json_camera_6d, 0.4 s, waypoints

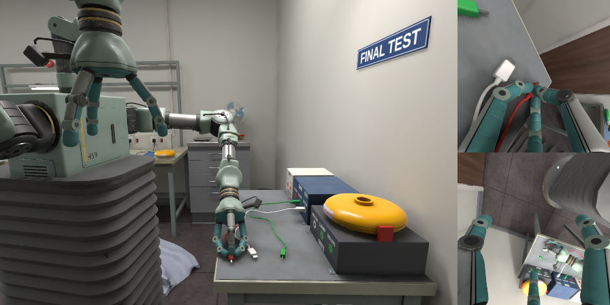R -196 -36 400, 1 98 18, 19 -18 97, 142, tips 0 -82 147, 71 41 147, -71 41 147. L 8 257 625, 3 73 -69, 1 -69 -73, 3, tips 0 4 144, 10 -3 146, -13 -4 146. Base. Camera 386, -1 -98 -18
{"right": {"position": [-0.196, -0.036, 0.400], "rotation": [-0.982, -0.025, 0.186, 0.187, -0.183, 0.965], "gripper": 0.142, "thumb": [0.000, -0.082, 0.147], "index": [0.071, 0.041, 0.147], "middle": [-0.071, 0.041, 0.147]}, "left": {"position": [0.008, 0.257, 0.625], "rotation": [0.999, -0.017, 0.028, 0.009, -0.689, -0.725], "gripper": 0.003, "thumb": [0.000, 0.004, 0.144], "index": [0.010, -0.003, 0.146], "middle": [-0.013, -0.004, 0.146]}, "base": [0.000, 0.000, 0.000]}

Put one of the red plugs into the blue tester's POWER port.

{"right": {"position": [-0.197, -0.036, 0.401], "rotation": [-0.982, -0.024, 0.186, 0.187, -0.182, 0.965], "gripper": 0.142, "thumb": [0.000, -0.082, 0.147], "index": [0.071, 0.041, 0.147], "middle": [-0.071, 0.041, 0.147]}, "left": {"position": [0.026, 0.201, 0.664], "rotation": [0.960, -0.064, 0.271, 0.150, -0.700, -0.698], "gripper": 0.014, "thumb": [0.000, -0.011, 0.134], "index": [-0.016, 0.008, 0.127], "middle": [0.014, 0.007, 0.127]}, "base": [0.000, 0.000, 0.000]}
